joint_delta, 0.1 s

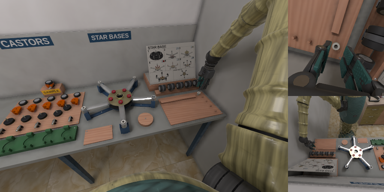R joints 148 33 -31 94 -11 -42 64, 603 -726 94, 0 0 -100, 99 -17 0, 32. Torso joints 576. Base. Head -24 42. Camera 127 -34 624, 68 -30 -66, -40 -91 0

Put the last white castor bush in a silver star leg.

R494502502500500506499500 B500500500 E501500
